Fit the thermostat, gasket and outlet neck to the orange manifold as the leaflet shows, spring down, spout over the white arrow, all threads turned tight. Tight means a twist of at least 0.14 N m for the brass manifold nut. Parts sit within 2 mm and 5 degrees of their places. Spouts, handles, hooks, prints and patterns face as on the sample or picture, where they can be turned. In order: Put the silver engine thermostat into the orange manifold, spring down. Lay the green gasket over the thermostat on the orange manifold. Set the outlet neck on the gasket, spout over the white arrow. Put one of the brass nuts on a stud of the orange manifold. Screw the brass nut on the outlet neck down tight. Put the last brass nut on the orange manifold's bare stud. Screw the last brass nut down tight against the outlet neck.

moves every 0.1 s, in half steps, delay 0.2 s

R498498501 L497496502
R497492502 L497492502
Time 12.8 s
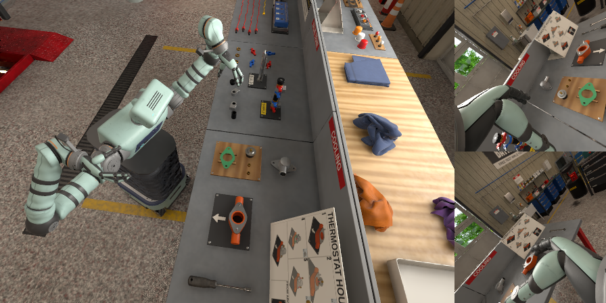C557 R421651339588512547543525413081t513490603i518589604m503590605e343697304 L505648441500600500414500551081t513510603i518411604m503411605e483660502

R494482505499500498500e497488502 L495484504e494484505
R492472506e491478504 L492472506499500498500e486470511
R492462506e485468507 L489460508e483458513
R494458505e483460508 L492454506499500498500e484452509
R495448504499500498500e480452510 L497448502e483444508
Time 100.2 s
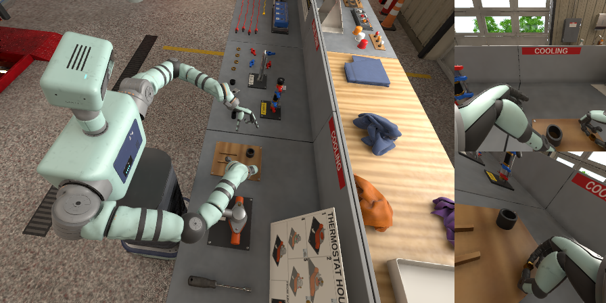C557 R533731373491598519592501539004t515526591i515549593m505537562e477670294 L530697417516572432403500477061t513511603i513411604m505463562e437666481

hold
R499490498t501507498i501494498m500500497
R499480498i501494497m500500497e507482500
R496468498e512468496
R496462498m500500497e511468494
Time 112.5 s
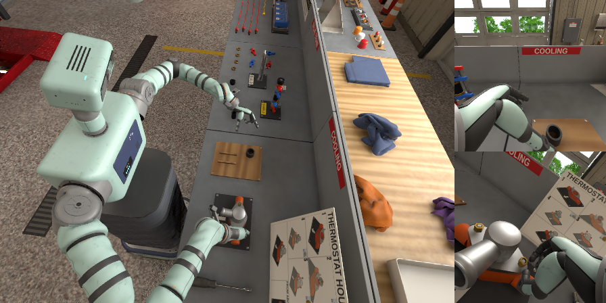C557 R518715302503598520599499489010t515524590i515555592m505537562e456648235 L529696416516572432403500477061t513511603i513411604m505463562e437666481

R476498528
R469498499
R476498463
R492498456
R506500468
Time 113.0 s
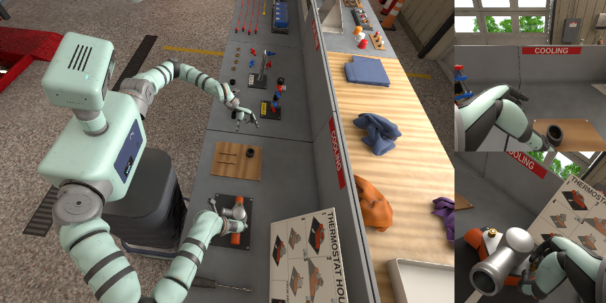C557 R515715307503598520599499489010t515524590i515556592m505537562e459648238 L530697417516572432403500477061t513511603i513411604m505463562e437666481

R510498487
R507496500
hold
hold
hold
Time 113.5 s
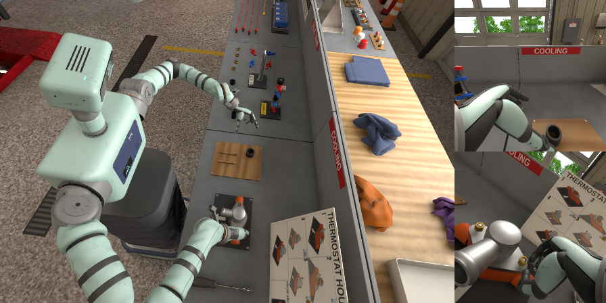C557 R517715302503598520599499489009t515524590i515555592m505537562e456647235 L530696416516572432403500477061t513511603i513411604m505463562e437666481

hold
R505498496
R514500499
R514500522
R504498542
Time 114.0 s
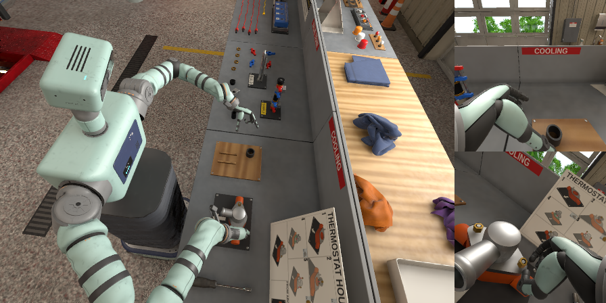C557 R517715302503598520599499489009t515524590i515555592m505537562e456647235 L529696417516572432403500477061t513511603i513411604m505463562e437666481

R485496537
R468496514
R470498480501500502500
R486498455
R510500457
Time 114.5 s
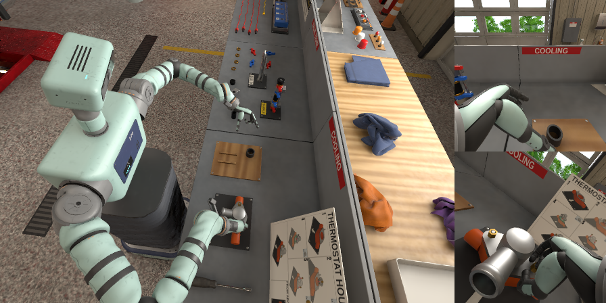C557 R515716307503598520599499489010t515524591i515555592m505537562e459648238 L530697417516572432403500476061t513511603i513411604m505463562e437666481

R524498479
R525496516
R511496544
R486496538t501501500
R469498516
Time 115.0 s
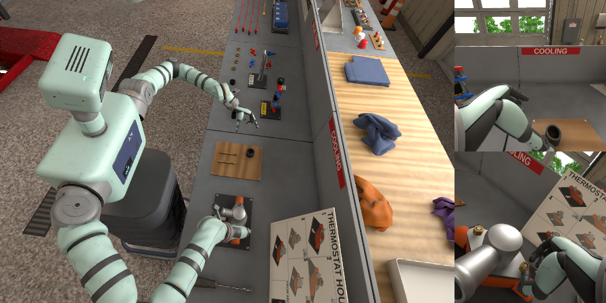C557 R519716304502598521599501489011t513523591i515555592m505537562e458647237 L529696416516572432403500477061t513511603i513411604m505463562e437666481

R470498480
R485496454
R510498457500502500500
R527498479
R525498516
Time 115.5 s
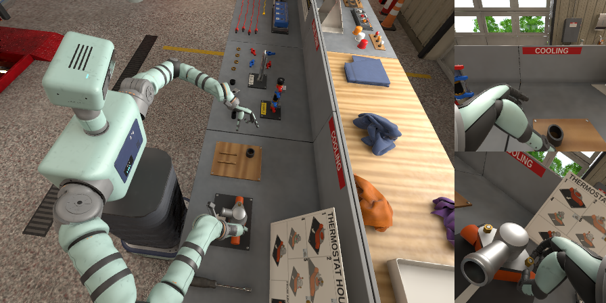C557 R515715304502598520599500489012t515524591i515559593m505537562e456647235 L530697417516572432403500476061t513511603i513411604m505463562e437666481

R510498543
R486496538
R469496516
R470498480
R485498454
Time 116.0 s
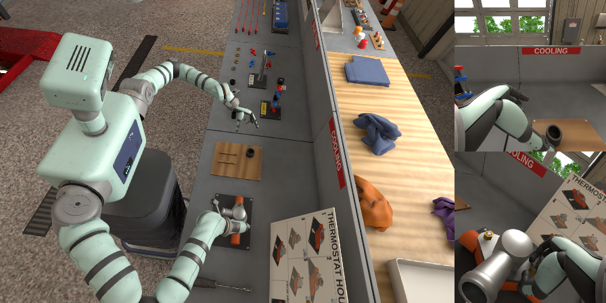C557 R517716308503598521599500488010t514523591i515555592m505537562e460648239 L530697417516572432403500477061t513511603i513411604m505463562e437666481

R510498457
R525498481
R523498517
R511498544
R486496538
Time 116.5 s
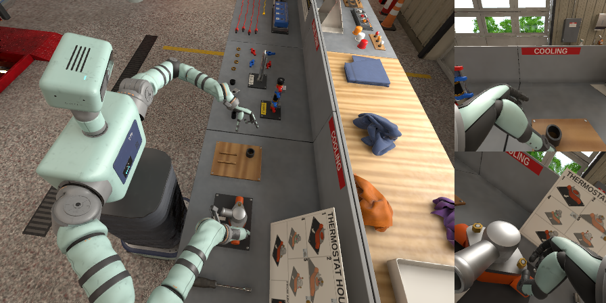C557 R518716302502598521599500488010t515524591i515555592m505537562e456647235 L529696416516572432403500477061t513511603i513411604m505463562e437666481

R468496514
R471496479
R486496455
R508500458
R525498481
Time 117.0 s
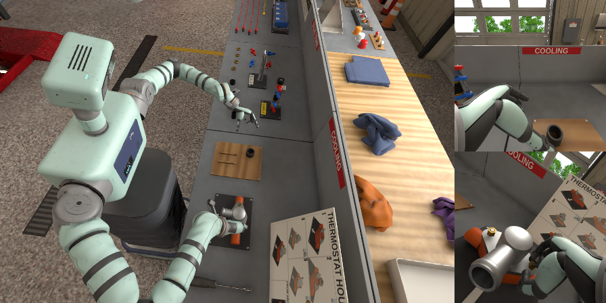C557 R515715306503598521599499489011t515524591i515558593m505537562e458648237 L530697417516572432403500476061t513511603i513411604m505463562e437666481

R525496516e525498523
R510498543
R485496539
R469498519t504502499
R471498482
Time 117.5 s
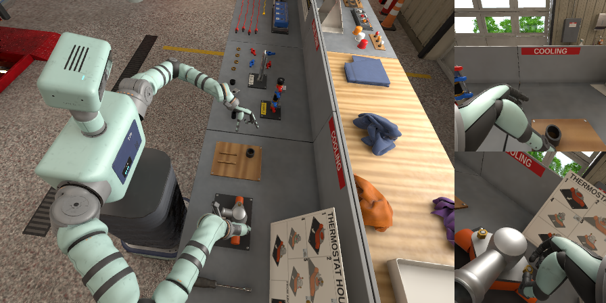C557 R518716306503598521599500488011t513523591i515555592m505537562e459647238 L529696416516572432403500477061t513511603i513411604m505463562e437666481

R485498454
R500500457
R509500463
R508498481t499500500i499496498
Ri500499499
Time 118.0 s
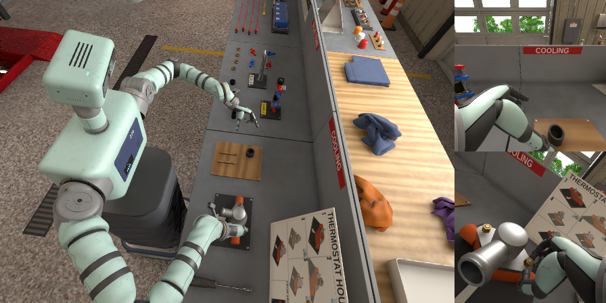C557 R515716303502598520599500489010t515524590i515557592m505537562e456646235 L530697418516572432403500476061t513511603i513411604m505463562e437666481

R499496506
hold
hold
Ri500500501
R498498497
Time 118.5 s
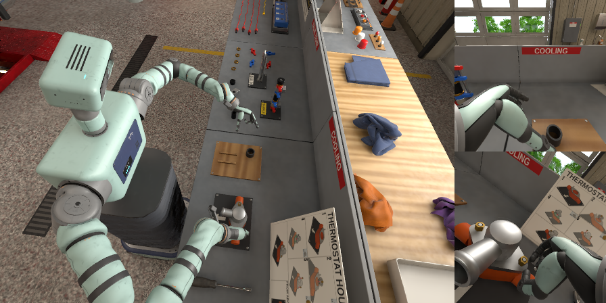C557 R516716302502598521599500488009t514524590i515555591m505537562e456646235 L530697417516572432403500477061t513511603i513411604m505463562e437666481

hold
hold
R498498501
hold
hold
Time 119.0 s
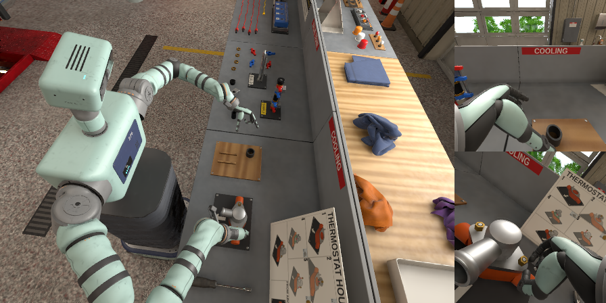C557 R516716302503598521599500488009t514524590i515555592m505537562e456646235 L530696417516572432403500477061t513511603i513411604m505463562e437666481

R499496506499492498500
R501496512499486496500t500502500i500497500
R503496513499484496500t500505500i500495500
R501496512500484497500i501495500
R499496508500490497500i501494500
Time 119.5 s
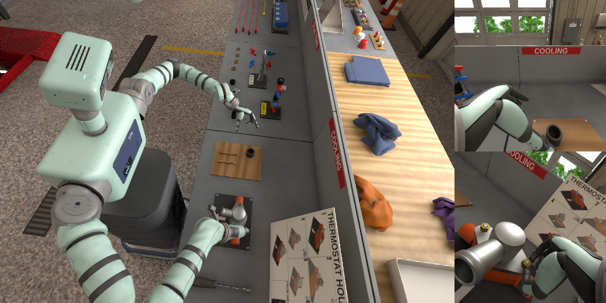C557 R517716303503598520600498495008t514525590i515554592m505537562e456646235 L530696417516572432403500477061t513511603i513411604m505463562e437666481

Rt500498500i500499499
Rt501506497i501491495m500500499
R497498500501504502500t503515491i504484488m500500497
R496496501502526506500t503521487i505479484
R494496499501552512500m500500497
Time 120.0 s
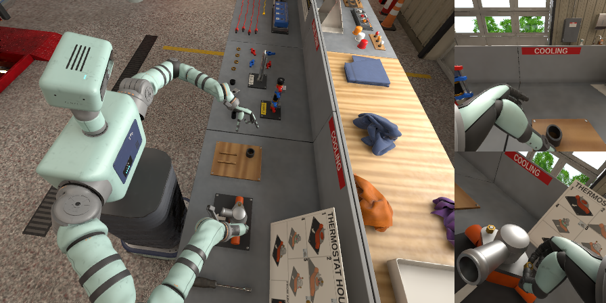C557 R517716305503598520600497501003t514528590i515550592m505537562e457646236 L530697416516572432403500477061t513511603i513411604m505463562e437666481

R493496500500564513500t504521486i505478484m500500497
R493496500501566514500
R493498500503566513500i505477483m500500497
R490498500503562513500t505517490i503482488e541482547
R490498500500544510500t503506497i501493497m500500501e533476540
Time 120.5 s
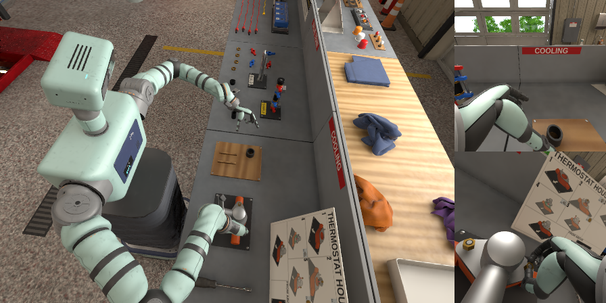C557 R517715305503598520588508453002t511529590i516550592m505537557e463647242 L530697417516572432403500476061t513511603i513411604m505463562e437666481

R490498500499526506500t502499500i499500500e519486525
Rt502498500i499501500e508494511
R490500497501504502500t502497500i500502499
Rt501496500i500501499
R496498498t500494500i499503499m500500501
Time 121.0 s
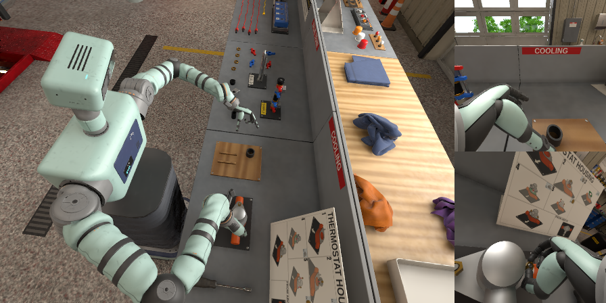C557 R517715306503598520571512430005t511528590i515554593m505537558e469643249 L530697417516572432403500477061t513511603i513411604m505463562e437666481

R498488497500498500500t502495500i499504499m500500502
R499480496499494498500m500500503e499482498
R500476493499480496500i499501499m500500503e490478487
R498474491500464493500e478480471
R497476487500454490500t501500500m500500502
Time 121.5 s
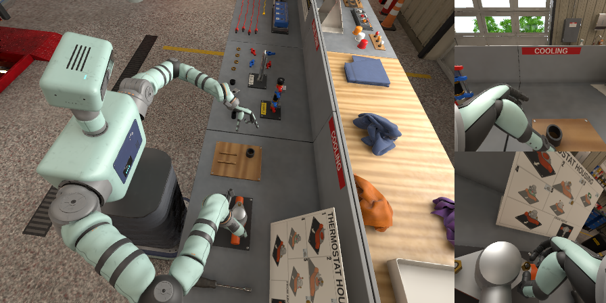C557 R516713305503598520573512433013t513522590i515558592m505537560e469641249 L530697417516572432403500477061t513511603i513411604m505463562e437666481

R496480485499450488500i500499500
R496486488498460491500
R500492493501476494500
R500494497
R499496498500498500500
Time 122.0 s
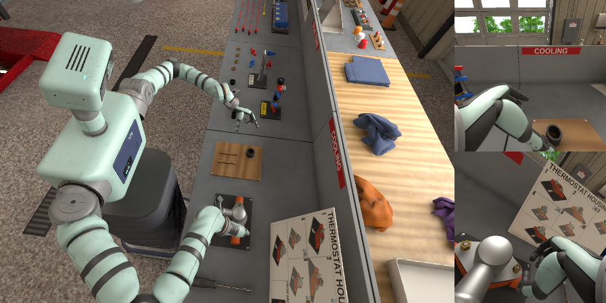C557 R516708302503598520594504466012t514522590i514557591m505537562e461637240 L529696416516572432403500477061t513511603i513411604m505463562e437666481

hold
R497498500
R496496498502500499500t500497500i500503500
R496490491506498498500t499491502i499509500
R493480480509498496500t499487502i499514502
R486470463517496492500t499484507i499517508
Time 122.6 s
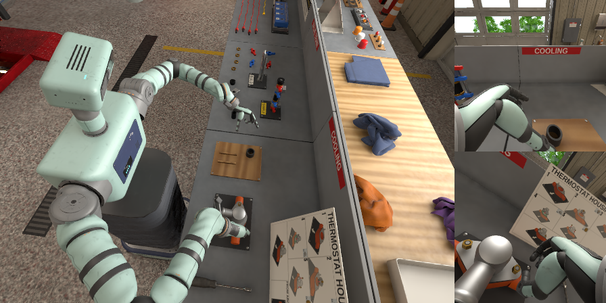C557 R516708302503598520595504468013t514522590i514557591m505537562e460637239 L530697417516572432403500477061t513511603i513411604m505463562e437666481

R482462446524494492500t499484511i499517513
R476466433528492491500t502482511i500517510
R475474424532492489500t502484506i500512504
R475480424532492489500t500490502i500507500
R478484429528492491500
